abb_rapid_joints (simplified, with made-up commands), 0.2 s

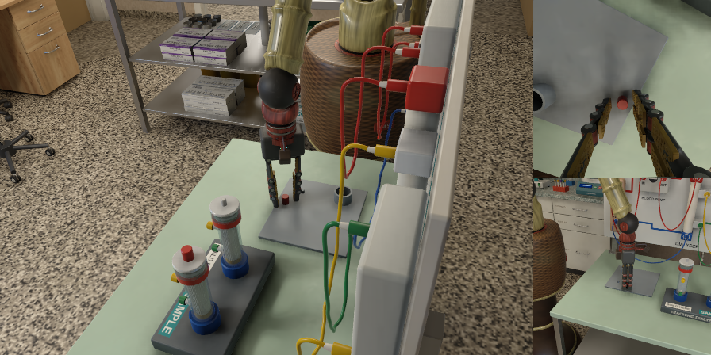R joints 41 23 39 89 0 28 146, 442 -358 34, 0 -1 -100, -12 -99 0, 37. Torso joints 280. Base. Camera 1240 -523 734, -77 12 -62, 21 97 -8
MoveAbsJ [41.1,23.0,39.0,89.3,0.0,28.2,145.7], v10, fine, tool0;
g_MoveTo 36.5;
Set_torso [280.5];
Set_base [0.0,0.0,0.0];

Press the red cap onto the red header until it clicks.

MoveAbsJ [41.1,23.1,38.8,89.1,0.0,28.5,145.6], v10, fine, tool0;
g_MoveTo 0.0;
